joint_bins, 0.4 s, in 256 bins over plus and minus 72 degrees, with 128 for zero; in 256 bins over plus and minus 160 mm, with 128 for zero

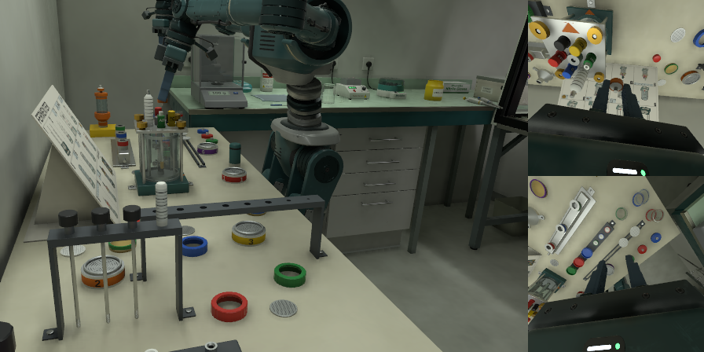R joints 87 85 -70 112 -83 107 60, 359 -418 329, 0 0 -100, -53 -85 0, 34. L joints 101 54 -97 122 -99 80 61, 440 193 273, 30 -3 -95, 14 99 1, 23. Torso joints 490. Base. Camera 569 1323 449, -32 -89 -32, -95 32 5

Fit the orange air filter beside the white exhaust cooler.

128 128 128 128 128 128 128 79 127 112 131 125 129 130 131 0 128 128 128 128
